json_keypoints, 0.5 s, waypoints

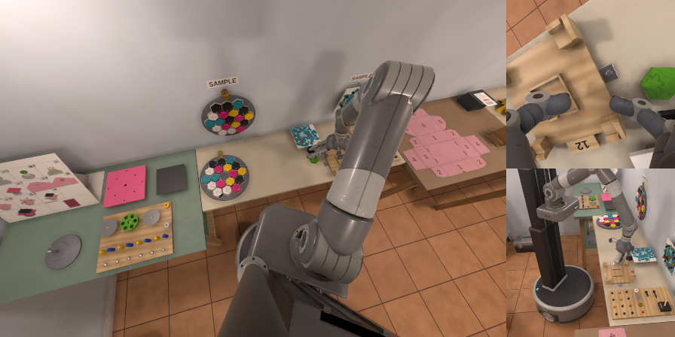R 593 -99 38, -13 -20 -97, -4 98 -20, 46, tips 0 -36 158, 30 124 157, 0 34 160, -30 126 156. Base. Head 19 64. Camera -2 176 877, 41 14 -90, 32 -95 0
{"arm": {"points": [608.2, -74.9, 154.6, 594.0, -131.6, 44.7, 591.2, -66.5, 31.5], "thumb": [0.0, -36.1, 157.5], "index": [30.3, 124.4, 157.2], "middle": [0.0, 33.7, 160.5], "ring": [-30.3, 125.8, 155.7]}, "base": [0.0, 0.0, 0.000], "head": [0.327, 1.121]}

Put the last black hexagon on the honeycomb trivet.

{"arm": {"points": [570.1, -48.0, 153.9, 555.7, -105.7, 44.5, 552.7, -40.4, 30.8], "thumb": [0.0, -36.4, 157.6], "index": [30.3, 124.6, 157.6], "middle": [0.0, 33.8, 160.4], "ring": [-30.3, 123.9, 157.6]}, "head": [0.325, 1.120]}
